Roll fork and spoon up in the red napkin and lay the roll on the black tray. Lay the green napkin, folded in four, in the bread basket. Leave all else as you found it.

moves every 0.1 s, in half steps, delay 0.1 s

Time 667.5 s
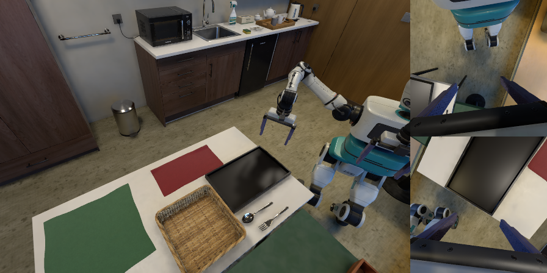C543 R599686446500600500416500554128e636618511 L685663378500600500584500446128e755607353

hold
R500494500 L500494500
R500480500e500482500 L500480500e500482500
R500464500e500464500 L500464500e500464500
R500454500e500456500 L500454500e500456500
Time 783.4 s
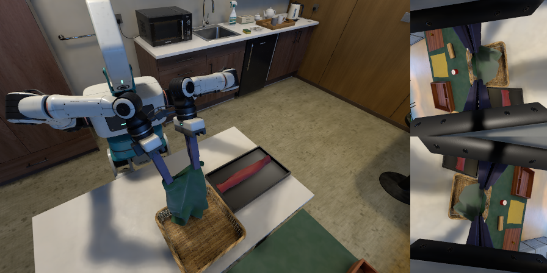C543 R474635342536589472550456425002e376584366 L495635356517589459450544574003e527598441

R508500521 L508504521
R506500512 L506502512
hold
R498500499
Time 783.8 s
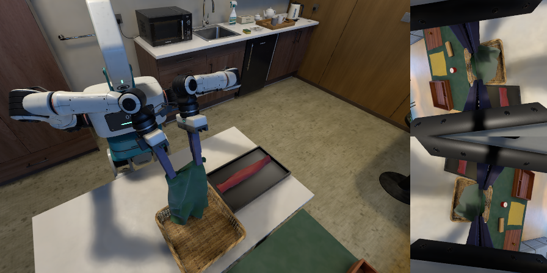C543 R476635346536589471550456425002e377583368 L497636360517589459450544574003e529599445

hold
R500500500
hold
hold
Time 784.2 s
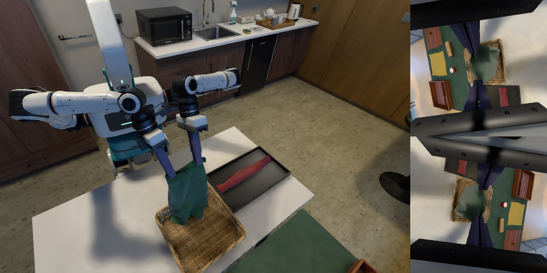C543 R476635346536589472550456425002e377583368 L497636360517589459449544574003e529599445

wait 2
R495492497 L494490499
R490486498 L490480498
R486480496 L486476496
R486480496 L486474496
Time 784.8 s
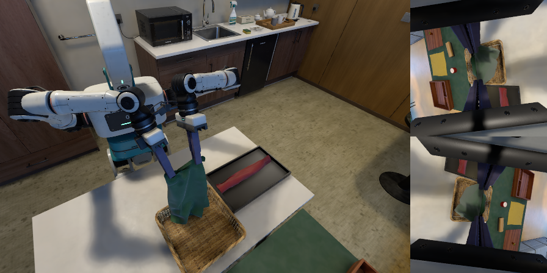C543 R475633346536589472550456425002e376582368 L496633360517590459449544574003e527597444

R487480494 L487474494
R489482490 L491478491
R500496487 L499492488e491490496
R509510485 L509508485
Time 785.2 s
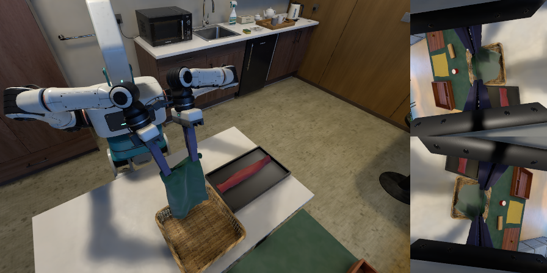C543 R472629345536589472550456425002e374582368 L493628359517590459449544574003e525595442

R515518483 L517518484
R516518481 L517518482
R518520480 L520518481
R524520478 L523520480
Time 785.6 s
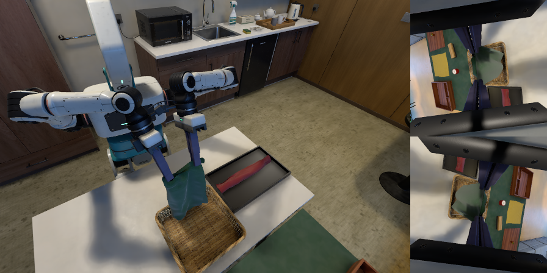C543 R476633340536589472550456425002e378585366 L496631354517590459449544574003e525596440

R526520477 L527522480
R525518479 L527520480
R522514482 L522518482
R518512484 L518514484
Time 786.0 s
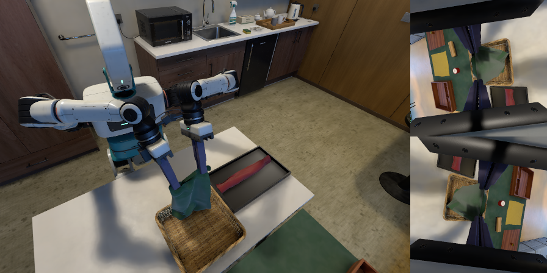C543 R481637336535589472550457425002e384588365 L502636350517590459449543574003e527599439

R509508491 L511508492
hold
hold
hold
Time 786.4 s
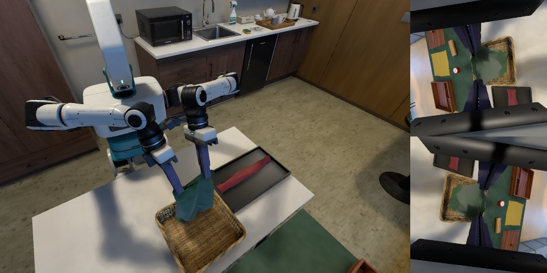C543 R483638334536589472550456425002e385589365 L504638348517590459450544574003e527600439

L502500501
R500500500
hold
hold
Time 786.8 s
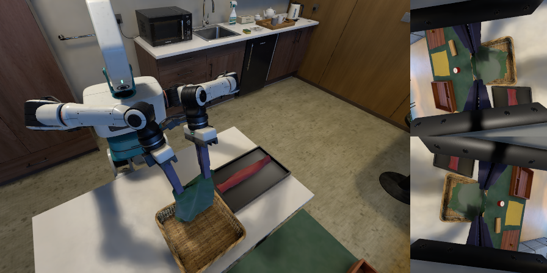C543 R483638334536589472550456425002e385589365 L504638348517589459450544574003e527600439

hold
hold
R506508492 L505506494
R510516483498500499500 L512516484499500497500
R515524472 L517528473
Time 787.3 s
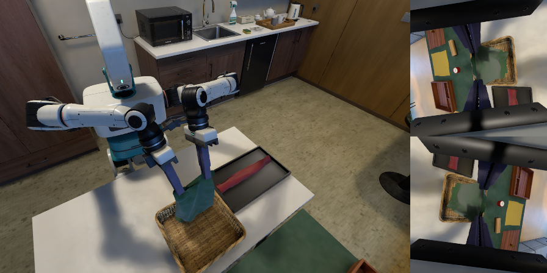C543 R484640332536589471550456426002e387590365 L505639347518589459450544574003e527601438

R518528466496500498500 L520534467496500498500
R521532466 L521538466496500498500
R523534466496500498500 L523538466496500498500
R521536466496500498500 L520540467496502498500
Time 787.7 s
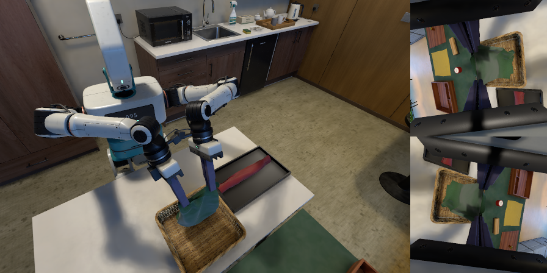C543 R488646326537588470550454426002e390594363 L509646340519589457450546574003e527604436

R521538466495500496500 L520544467495502497500
R519542469 L519548469495500496500
R519542469495500497500 L520550472497500496500
R519542469495500497500 L518550471496500498500e501518489
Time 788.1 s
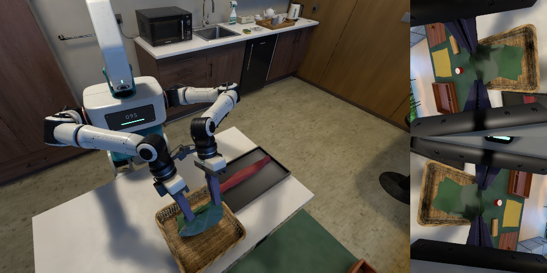C543 R492655319538587468549452427002e394601362 L513657333520587455452549573003e528609433

R519544469 L519550469495500497500
R518544471497502496500 L521552470495500497500
R518542471495502496500 L520550472496500498500
R516532476495500497500 L515540478496500498500
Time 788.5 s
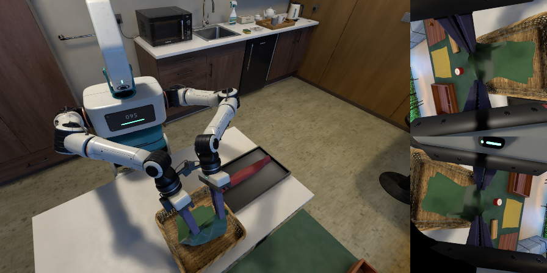C543 R497665312540585466548449428002e399608360 L518668326521585453452551571003e528614430

R510522483 L509528485
R503510493 L505512494
hold
R498498499
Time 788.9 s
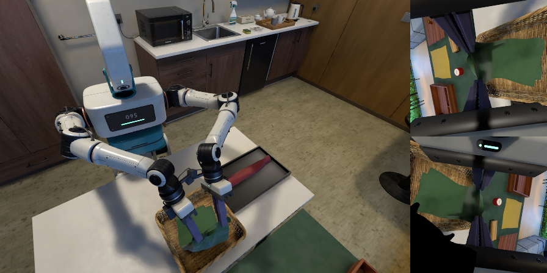C543 R499669309540584464548447430002e401612360 L520673323522585451453553570003e528618428

hold
hold
hold
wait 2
Re496510494
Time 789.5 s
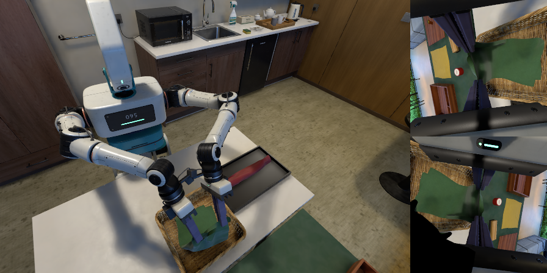C543 R499669309540584464548447430002e401612360 L520673323522585451452553570003e528618428

Re494522488
Re495528487
R501500498e494532488
Re498534490
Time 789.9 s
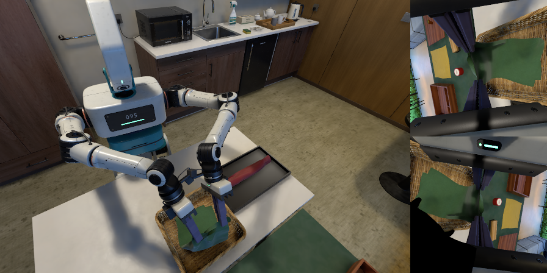C543 R499669309541584465548447430002e400618358 L520673323522585451452553570003e528617428

Re498534490
Re501536494
Re502546492 L500500500
Re505540498
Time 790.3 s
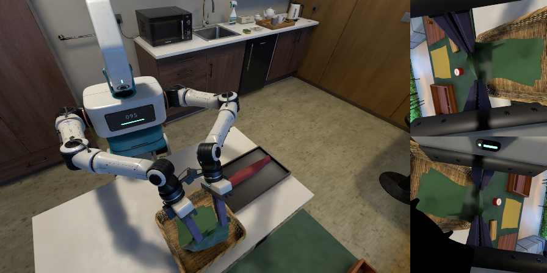C543 R499669309541584465548447430002e401623356 L520673323522585451452553570003e528617428

Re508546502
Re510538502
Re510534502
R496502503e505534503 L498502504
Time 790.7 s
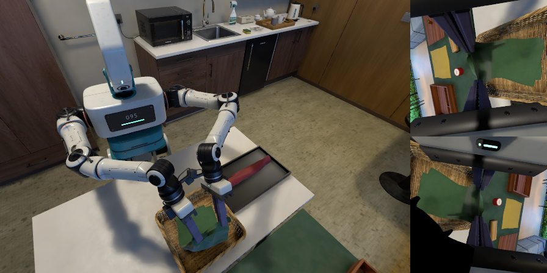C543 R499669309541584465548448429002e403632356 L520673323522585451452553570003e528617428

R492512512500502500500 L495512511501502498500
R487520523502506501500 L491518520502504501500
R478530536503510504500 L483528532505508503500
R473542547506510505500 L479540541507510503500
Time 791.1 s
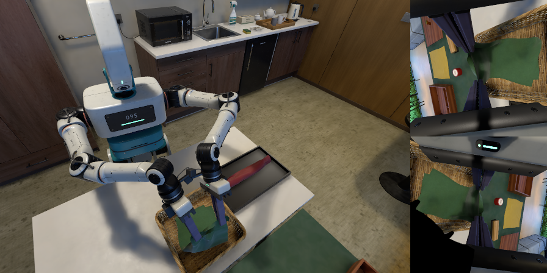C543 R497671312540584464546448428002e402638355 L518675326521585451453552571003e529618429

R472548551507510503500e482546491 L478544543507512503500
R474548550507512503500 L479544541505512503500
R475548548505512503500 L479544539505512503500
R477550544505510504500 L480542537505510503500
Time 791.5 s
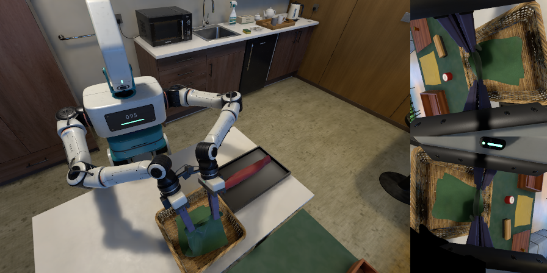C543 R491682324534587464540452422002e396649353 L513686336515588454460548578003e534622436

R478552543505510504500 L482542534504510502500
R479550541504510502500 L485542533504510502500
R479550539504510502500 L485542533504510502500
R483548536504508502500 L484542530504510502500
